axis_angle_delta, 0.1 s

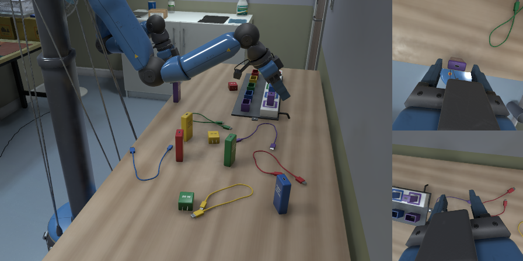R 659 -340 1035, 57 0 -82, 0 -100 0, 55. L 332 39 960, 32 -11 -94, -33 -94 0, 72. Base. Camera 276 -1391 1478, 9 88 -48, 100 -10 0

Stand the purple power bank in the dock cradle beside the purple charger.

right position: 0.0 0.0 0.0; rotation: 0.49 -0.61 -0.62 0.1
left position: 0.0 0.0 -1.8; rotation: -0.73 0.04 -0.68 0.6
base: 0.0 0.0 0.0
